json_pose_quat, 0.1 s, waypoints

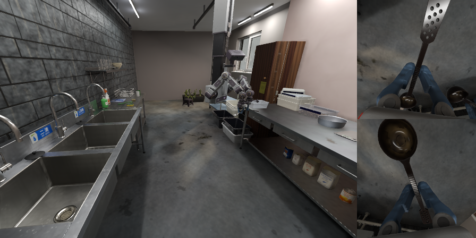R 396 -176 938, 0 0 -100, 99 -11 0, 7. L 410 -6 937, 0 -1 -100, 27 -96 1, 7. Base. Camera 920 -1647 1408, -65 67 -36, 72 70 -1
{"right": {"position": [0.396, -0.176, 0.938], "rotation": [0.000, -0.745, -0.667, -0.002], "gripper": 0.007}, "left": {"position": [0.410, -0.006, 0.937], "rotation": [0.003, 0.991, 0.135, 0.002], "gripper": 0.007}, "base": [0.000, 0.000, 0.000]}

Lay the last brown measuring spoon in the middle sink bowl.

{"right": {"position": [0.394, -0.177, 0.938], "rotation": [0.000, -0.749, -0.663, -0.002], "gripper": 0.004}, "left": {"gripper": 0.004}, "base": [-0.003, -0.003, -0.004]}
